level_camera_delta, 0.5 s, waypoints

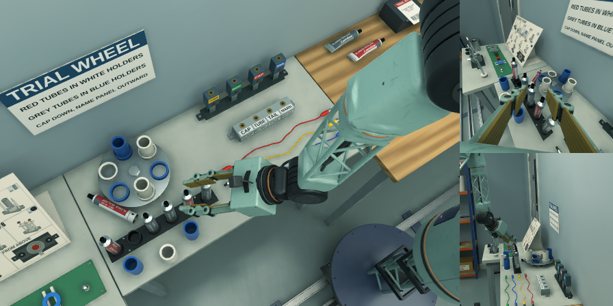R -65 992 297, -76 64 8, 10 -1 99, 57. Base. Camera 2099, 3 92 39, 100 -4 0

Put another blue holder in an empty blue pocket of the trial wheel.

R526573447499486501500
